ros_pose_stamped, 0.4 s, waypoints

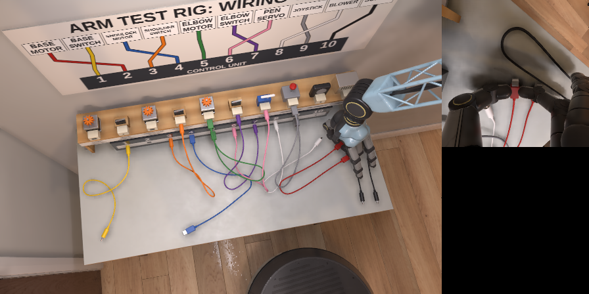R 601 -148 6, -17 -3 -98, -91 -37 17, 11, tips 0 -19 157, 30 112 167, 0 15 159, -30 112 167. Base. Camera 362 338 1157, 28 -8 -96, -27 -96 0
pose: {position: {x: 0.6006, y: -0.1480, z: 0.0060}, orientation: {x: 0.825, y: -0.558, z: -0.063, w: 0.061}}
gripper: {position: 0.0105}
thumb: {thumb_x: 0.0000, thumb_y: -0.0188, thumb_z: 0.1570}
index: {index_x: 0.0303, index_y: 0.1120, index_z: 0.1668}
middle: {middle_x: 0.0000, middle_y: 0.0150, middle_z: 0.1586}
ring: {ring_x: -0.0303, ring_y: 0.1121, ring_z: 0.1668}
base: {forward: 0.0000, left: 0.0000, turn_left: 0.000}

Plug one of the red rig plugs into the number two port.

pose: {position: {x: 0.6005, y: -0.1480, z: 0.0238}, orientation: {x: 0.824, y: -0.559, z: -0.063, w: 0.062}}
gripper: {position: 0.0000}
thumb: {thumb_x: 0.0000, thumb_y: -0.0066, thumb_z: 0.1501}
index: {index_x: 0.0303, index_y: 0.0988, index_z: 0.1743}
middle: {middle_x: 0.0000, middle_y: -0.0049, middle_z: 0.1471}
ring: {ring_x: -0.0303, ring_y: 0.0989, ring_z: 0.1749}
base: {forward: 0.0001, left: 0.0000, turn_left: -0.001}
